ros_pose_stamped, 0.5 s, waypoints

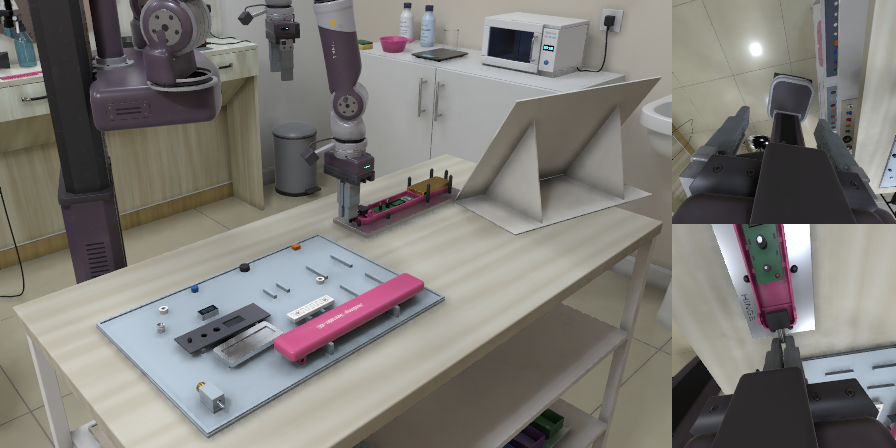R 341 -339 47, -1 0 -100, 38 -92 -1, 7. L 333 108 235, 0 0 -100, 0 -100 0, 94. Base. Camera -70 -1414 572, 30 85 -43, 94 -34 0
right_pose: {position: {x: 0.3413, y: -0.3390, z: 0.0471}, orientation: {x: -0.981, y: -0.196, z: 0.004, w: 0.003}}
right_gripper: {position: 0.0069}
left_pose: {position: {x: 0.3334, y: 0.1078, z: 0.2354}, orientation: {x: -1.000, y: 0.000, z: 0.001, w: 0.000}}
left_gripper: {position: 0.0940}
base: {forward: 0.0000, left: 0.0000, turn_left: 0.000}

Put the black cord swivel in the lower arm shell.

right_pose: {position: {x: 0.3389, y: -0.3405, z: 0.0380}, orientation: {x: -0.981, y: -0.196, z: 0.003, w: 0.003}}
right_gripper: {position: 0.0001}
left_pose: {position: {x: 0.3333, y: 0.1078, z: 0.2354}, orientation: {x: -1.000, y: 0.000, z: 0.001, w: 0.001}}
